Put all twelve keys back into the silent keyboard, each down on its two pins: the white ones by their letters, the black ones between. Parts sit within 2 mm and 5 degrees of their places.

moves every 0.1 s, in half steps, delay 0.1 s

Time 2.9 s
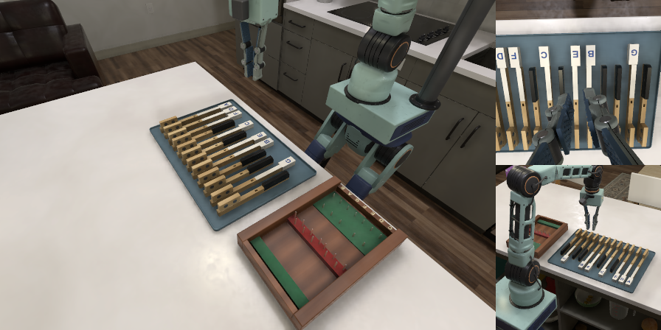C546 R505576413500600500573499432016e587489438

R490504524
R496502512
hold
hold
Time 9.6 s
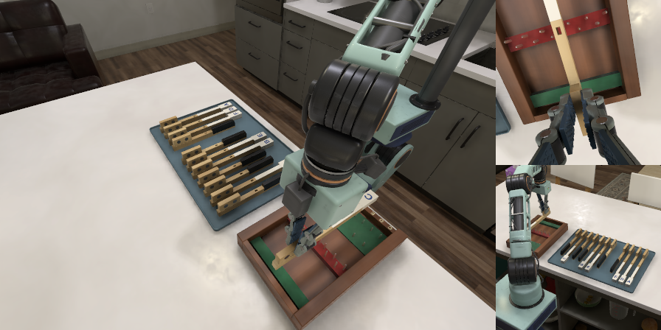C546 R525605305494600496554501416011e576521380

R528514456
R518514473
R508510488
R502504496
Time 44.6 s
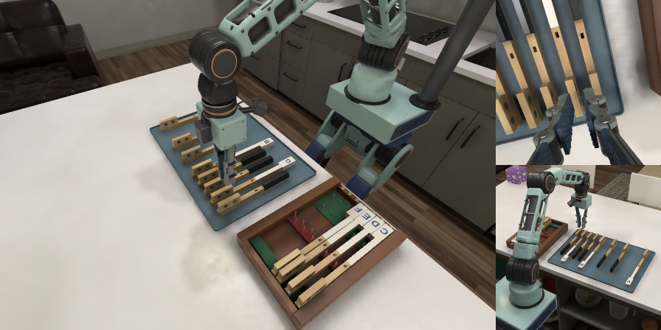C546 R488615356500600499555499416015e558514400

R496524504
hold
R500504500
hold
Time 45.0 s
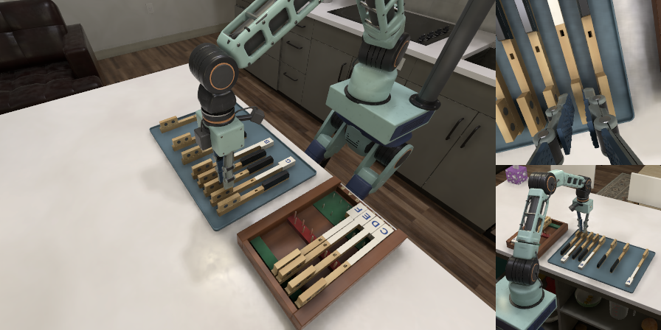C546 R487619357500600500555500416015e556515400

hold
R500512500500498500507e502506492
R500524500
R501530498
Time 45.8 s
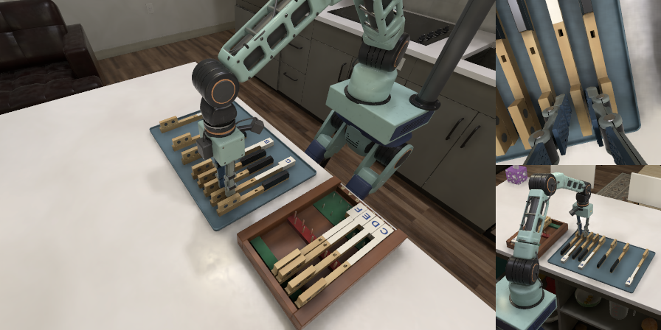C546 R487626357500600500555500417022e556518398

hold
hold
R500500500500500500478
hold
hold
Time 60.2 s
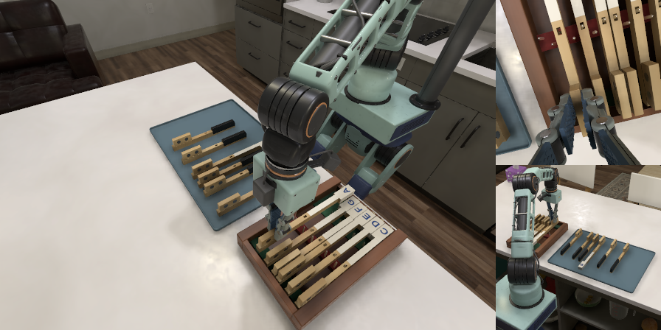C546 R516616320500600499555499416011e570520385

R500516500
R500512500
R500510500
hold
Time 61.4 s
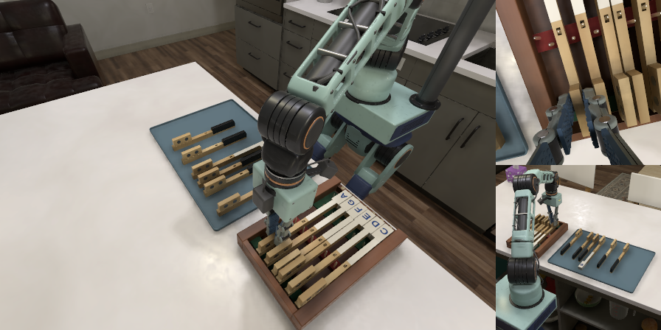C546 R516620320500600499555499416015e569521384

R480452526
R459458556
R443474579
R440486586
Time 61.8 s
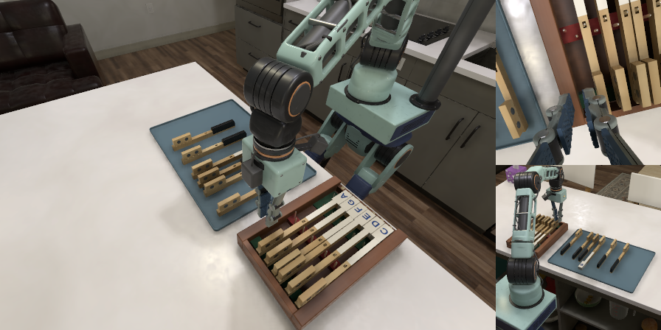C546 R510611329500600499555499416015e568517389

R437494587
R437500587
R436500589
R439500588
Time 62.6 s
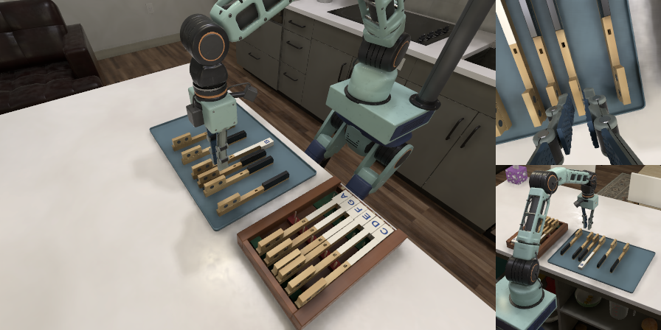C546 R482611367500600499555499416015e557512405

R452524566
R464532549
R479532530
R491526513
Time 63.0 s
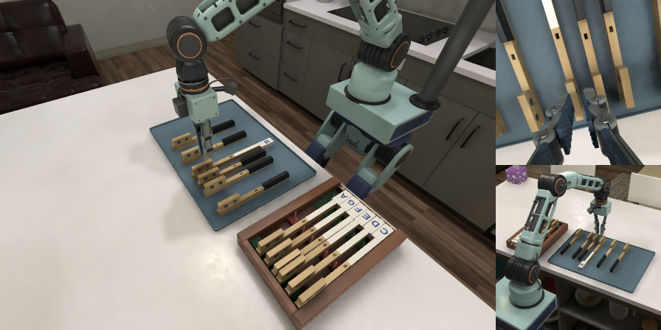C546 R473616380500600499555499416015e550514409

R497518505
R500508500
hold
hold
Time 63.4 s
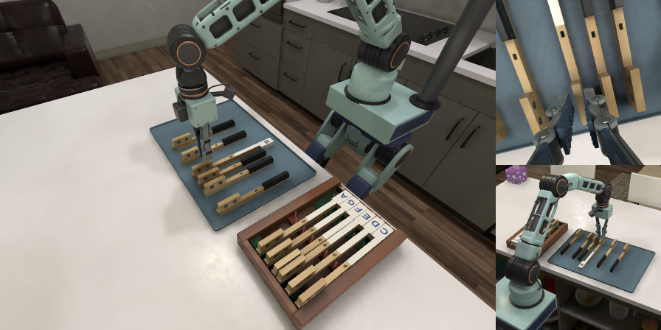C546 R472620381500600500555500416015e548516409

hold
R498512499500500500507
R498524499500498500500e496510489
R498528499
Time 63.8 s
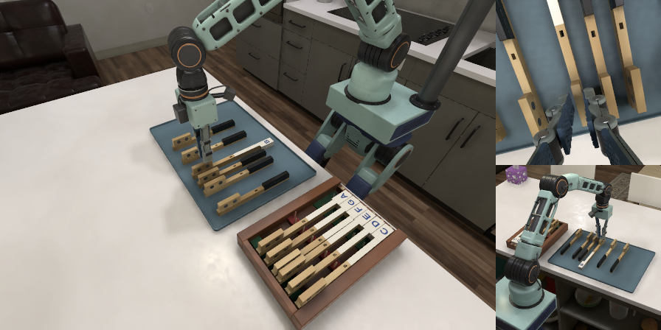C546 R472621381500600500555500416015e548516409

R501526498
R500520500
R500514500
hold
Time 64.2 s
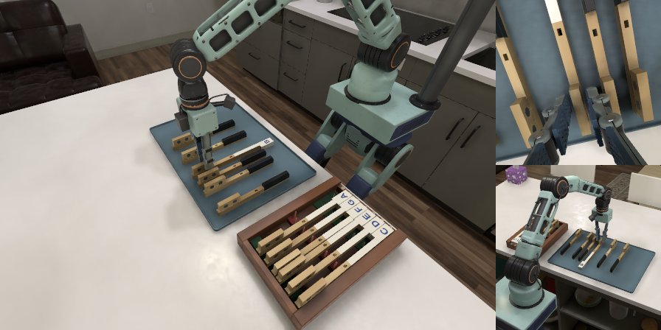C546 R471626381500600500555500417022e547518407

hold
R500500500
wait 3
R500500500500500500478
hold
hold
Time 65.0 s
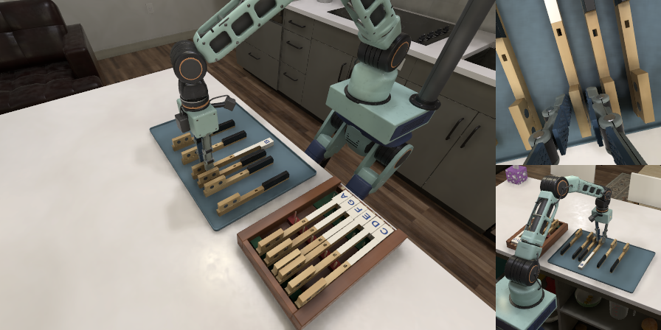C546 R472627381500600500555500417020e546518407

hold
hold
hold
R500488500
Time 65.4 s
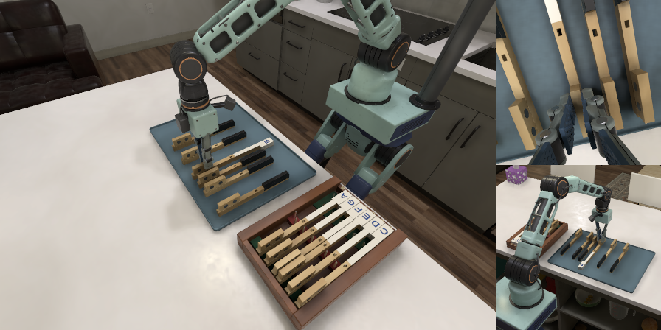C546 R472627381500600500555500417011e546518407

R500464500
R505434494
R513414482
R528418462
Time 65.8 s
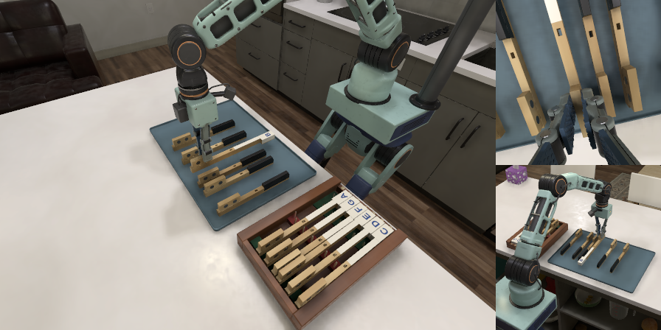C546 R472617380500600500555500417011e549516408

R544438439
R556464423
R562482415
R565492414
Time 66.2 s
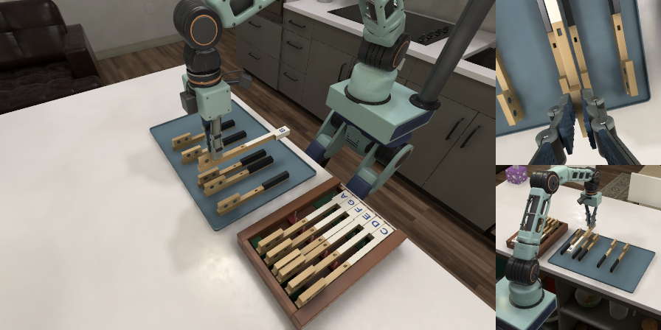C546 R483605366500600500555500417011e557511406

R563498413
R564500411
R562502415
R561502417
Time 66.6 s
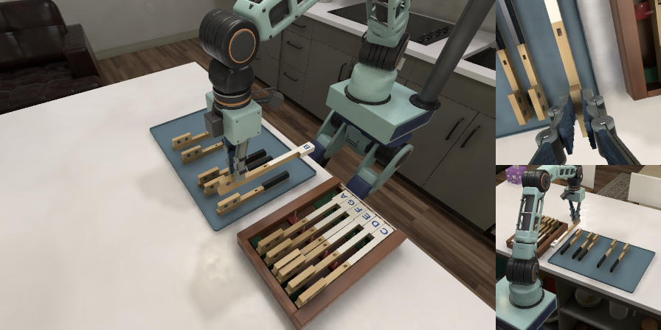C546 R497604347500600500555500417011e563511400

R559504422
R552506430
R541510444
R528512460
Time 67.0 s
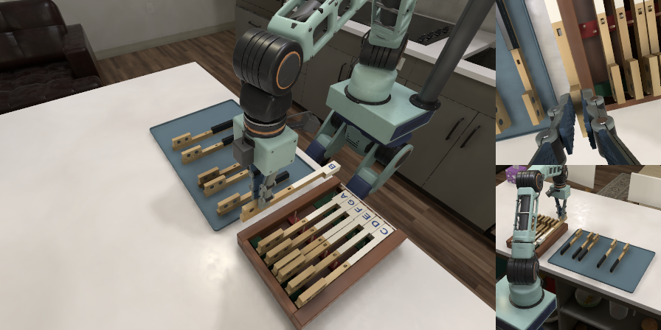C546 R509606330500600500555500417011e568513393

R516514477
R508512488
hold
hold
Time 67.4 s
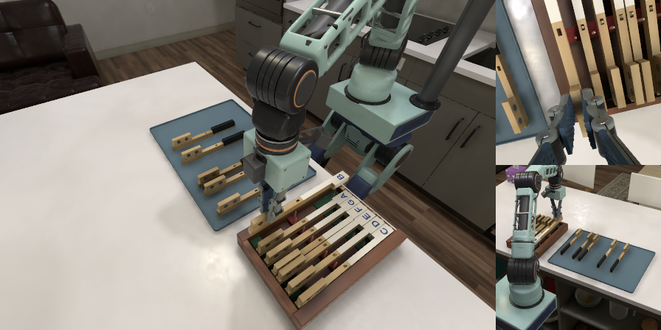C546 R512608326500600500555500417011e568516390

hold
hold
R499504502498502499500
R501508503
R501516503e503504495
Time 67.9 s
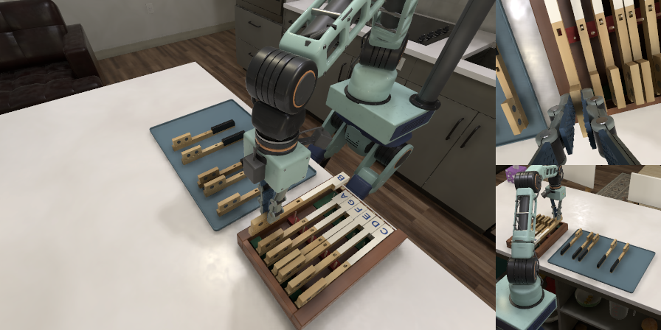C546 R512609326500600499555499416011e568515390

R500522500e500508491
R501526498501500498500e497508492
R500526500e496506494
R500526500e498506495
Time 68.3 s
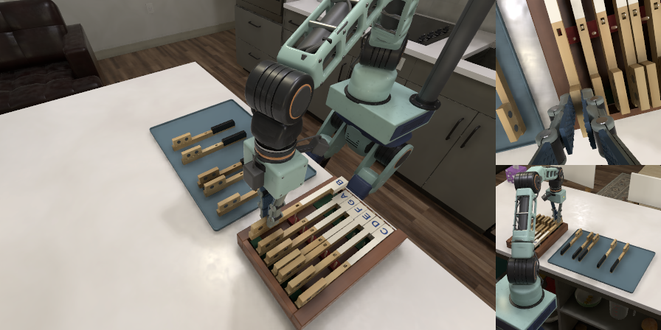C546 R512614326501600499554498416011e568517389

R500522500e499506497
R500518500
R500516500
R500512500
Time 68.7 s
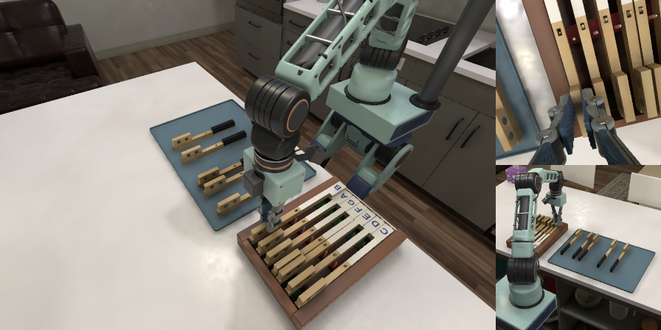C546 R512618326501600499554499416011e568518387

R500508500
hold
R500502500
hold
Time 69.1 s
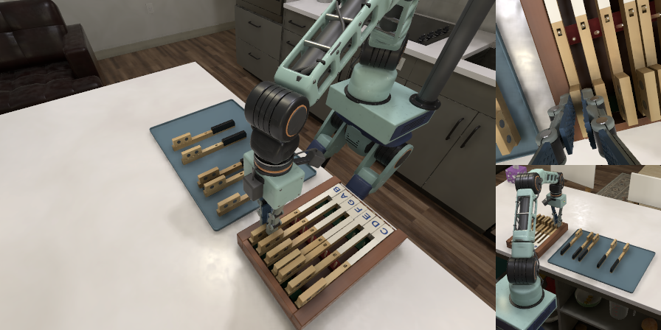C546 R512620326501600499554498416011e567519387

hold
R500500500500500500510
R500500500500500500504
hold
hold
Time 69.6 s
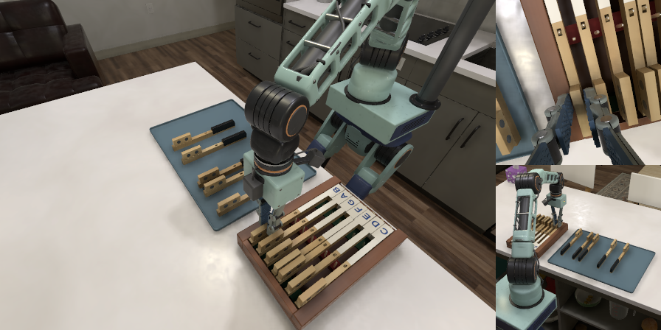C546 R512620326501600499554498416015e567519387

R502496501
R501476507
R502454519
R503452553
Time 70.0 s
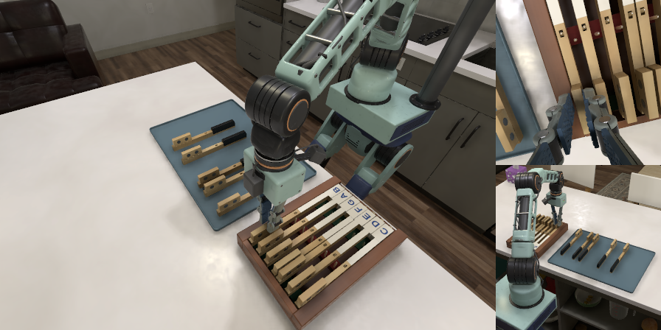C546 R512617327501600499555498416015e568518388

R506464588
R509482607500500500500
R510496610502500501500
R509512605
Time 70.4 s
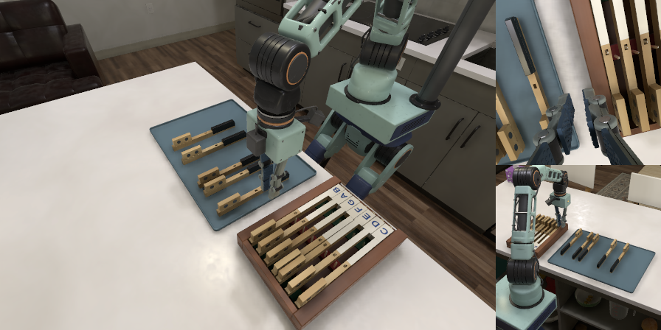C546 R514611346500600498555498416015e572506399

R508526593502498501500
R507540568
R505544540
R503538517
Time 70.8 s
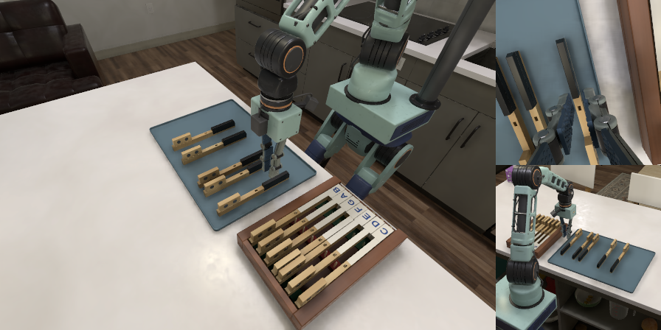C546 R515617364500600499555499417015e575500409

R502526505
R501512503
R500504500
hold
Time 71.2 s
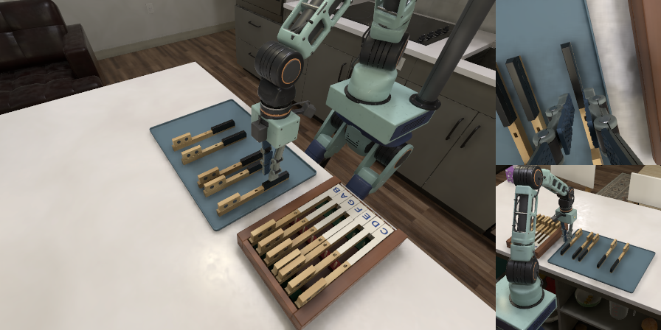C546 R515622365500600499555499417015e573501408

hold
R498512499500500500507
R498524499
R500528500
R500526500
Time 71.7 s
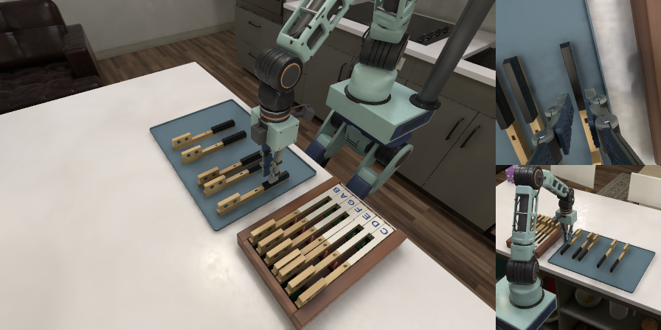C546 R515624365500600499555500417021e572502407

R500522500
R500514500
hold
hold
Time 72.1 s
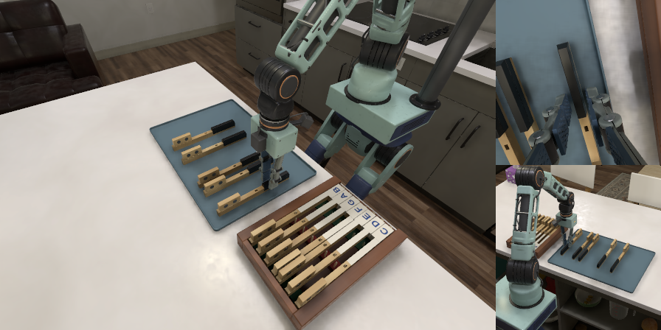C546 R515629365500600499555500417022e571503405

hold
R500500500500500500478
hold
hold
hold
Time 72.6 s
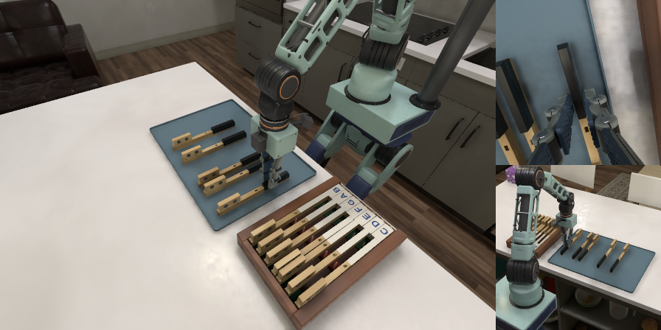C546 R515629365500600499555500417011e571503405

hold
hold
R500488500
R500464500
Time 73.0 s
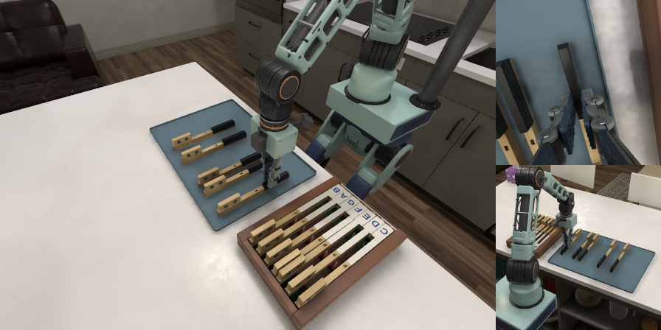C546 R515629365500600499555500417010e571503405

R503436495
R510416485
R526418466
R544436443
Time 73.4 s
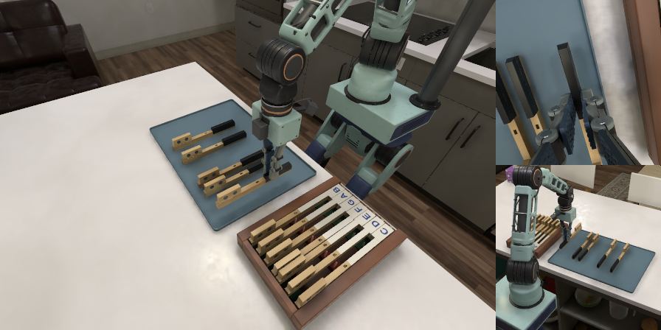C546 R516617364500600499555499417010e575500410

R555460425
R559478417e526508470
R561490417
R563498417
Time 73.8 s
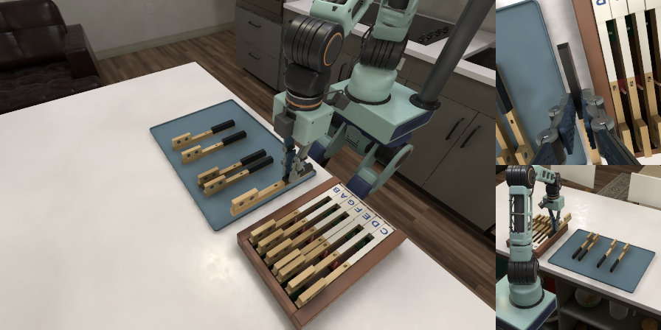C546 R527607349500600500555500417010e581499407

R561502417
R561502417
R560502418
R558504424
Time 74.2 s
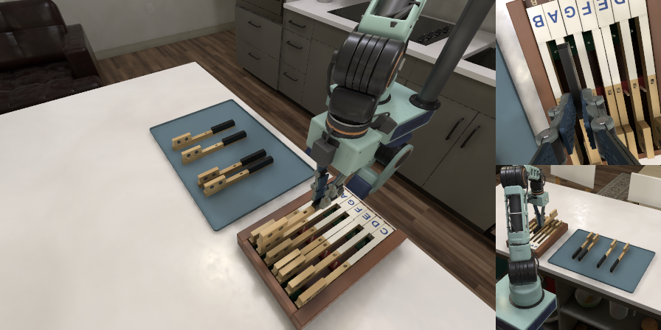C546 R541607330500600500555500417010e585503399

R548506434
R540510446
R528512462
R517514479
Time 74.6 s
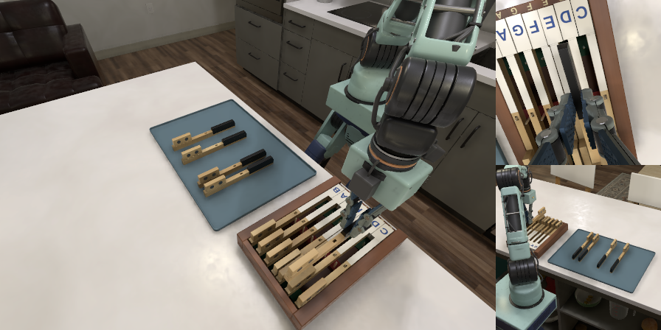C546 R552608316500600500555500417010e588508390

R507510490
hold
hold
R500500500499500502500
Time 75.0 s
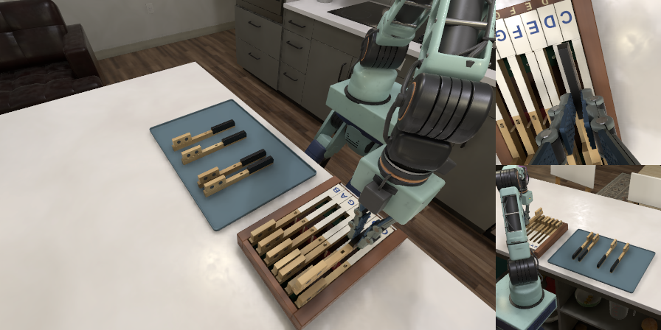C546 R555610313500600499555499417010e588510388

R500500500
hold
R498502499
R499508497500502500500
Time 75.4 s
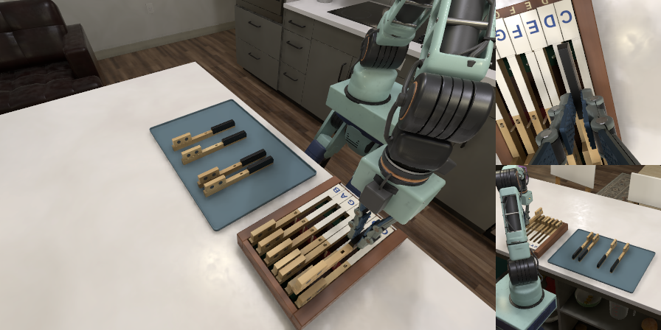C546 R555610313500600499555500417010e588509389

R501516498
R501524498
R500526500
R500526500
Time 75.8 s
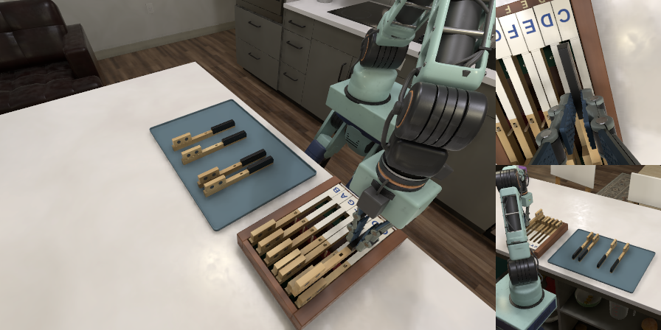C546 R555614312500600499555500416010e588511387

R500524500
R500522500
R500520500
R500518500
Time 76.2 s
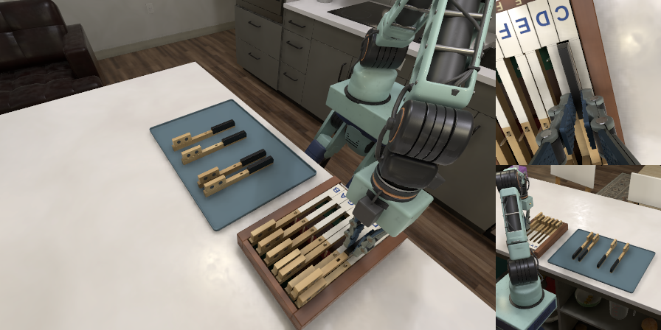C546 R554619312500600499555500416010e588512386

R500514500
R500510500
R500506500
hold
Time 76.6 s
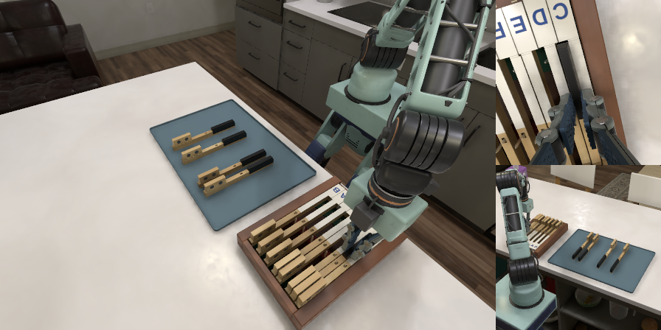C546 R554622312500600499555499416010e587513385

R500500500
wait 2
R500500500500500500510
R500500500500500500505
hold
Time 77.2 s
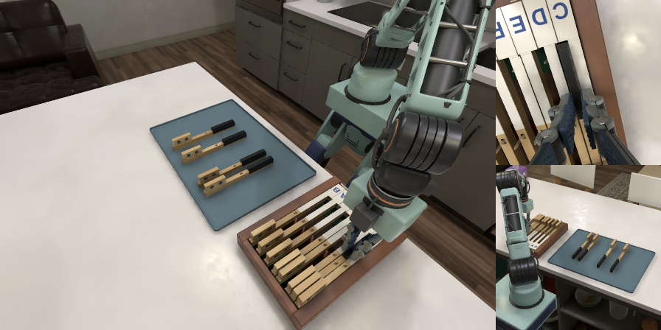C546 R554623312500600499555500416012e587513384

hold
R499488502
R495466506
R481454524
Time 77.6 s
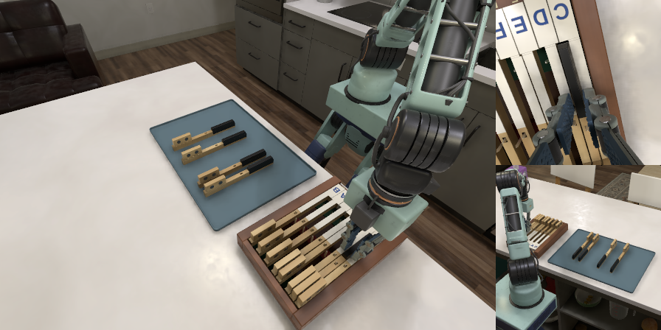C546 R554621313500600499555500416015e587513385

R460458554
R447472576
R441486583
R441496584
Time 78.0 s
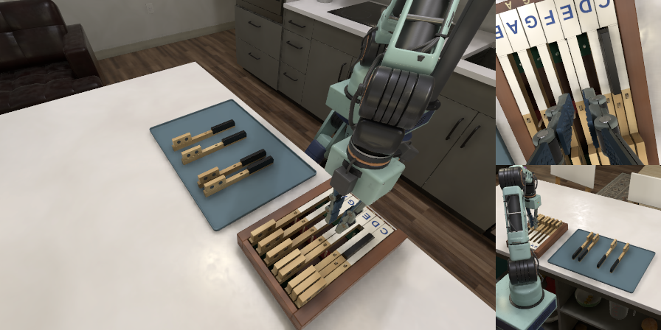C546 R545613325499600499555499416015e586506393

R438498585
R438500585
R438500585e487486531
R441500584
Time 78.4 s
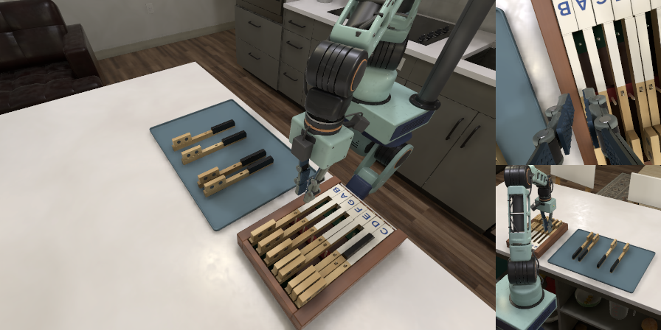C546 R532613344500600499555499416015e582501403

R441500584
R439500583503500499500
R439504583
R442510581
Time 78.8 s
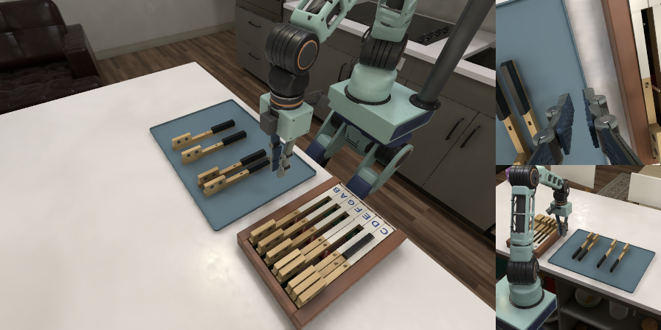C546 R518613362500600499555499416015e578499410

R447514576500498500500
R455522565
R466530546
R480532526
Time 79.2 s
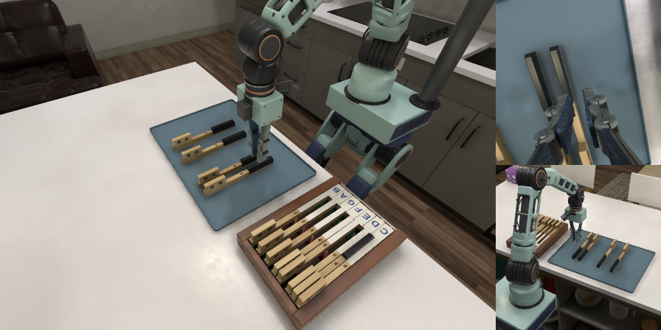C546 R507617378501600499555499417015e572499414

R491528513
R496516504
R499506502
hold
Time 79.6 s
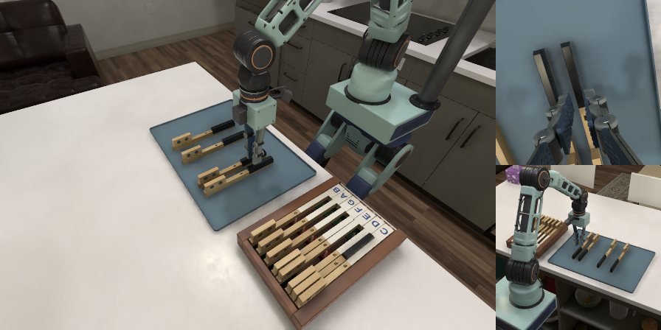C546 R505622380500600499555499417015e569501413

hold
hold
R501512498500502500507
R501522498
R500528500
